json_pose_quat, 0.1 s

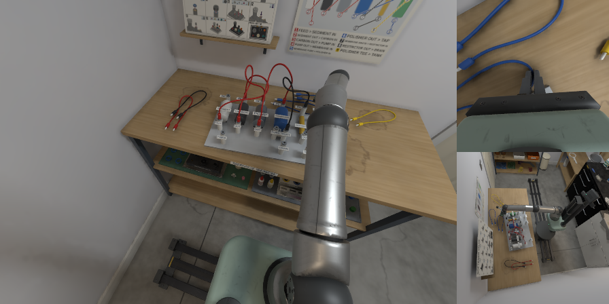R 824 -51 815, 33 -10 -94, -31 -95 0, 5. Base. Camera 2 173 1423, 56 19 -80, 32 -95 0
{"arm": {"position": [0.824, -0.051, 0.815], "rotation": [0.025, 0.973, -0.154, 0.172], "gripper": 0.005}, "base": [0.000, 0.000, 0.000]}

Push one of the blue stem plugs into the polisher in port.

{"arm": {"gripper": 0.000}}
